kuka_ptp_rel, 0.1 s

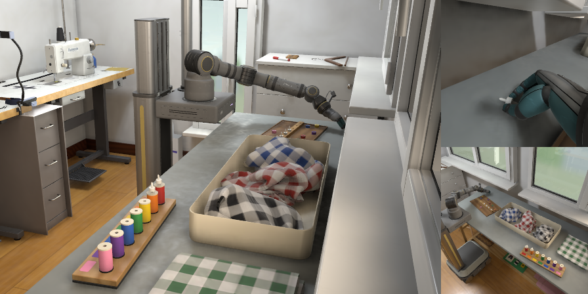R joints -58 106 -87 56 63 34 107, 688 185 18, 62 25 -75, 39 -92 0, 5, tips 13 27 104, 13 51 105, 5 37 58. Torso joints 552. Base. Camera 721 -1848 580, -27 91 -32, 96 30 2

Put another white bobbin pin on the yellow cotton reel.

PTP_REL {A1 -0.85, A2 -2.43, A3 1.84, A4 2.56, A5 0.35, A6 0.40, A7 -5.08}
GRIP(0.0)
SET_middle({middle_x 0.0, middle_y 0.1, middle_z -1.5})
